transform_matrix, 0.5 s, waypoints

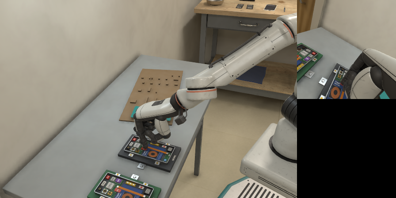R 418 454 43, 8 17 -98, 95 29 13, 0, tips 30 63 114, 24 68 177, 9 62 105, -14 57 94, -32 55 85. Base. Camera -74 927 706, 58 -58 -57, -74 -67 -5
matrix: -0.311 0.947 0.078 0.418 0.941 0.295 0.169 0.454 0.137 0.126 -0.983 0.043; gripper: 0.000; thumb: 0.030 0.063 0.114; index: 0.024 0.068 0.177; middle: 0.009 0.062 0.105; ring: -0.014 0.057 0.094; little: -0.032 0.055 0.085
base: 0.000 0.000 0.000

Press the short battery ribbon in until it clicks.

matrix: -0.310 0.947 0.085 0.418 0.941 0.292 0.173 0.454 0.139 0.133 -0.981 0.015; thumb: 0.031 0.062 0.114; index: 0.024 0.066 0.177
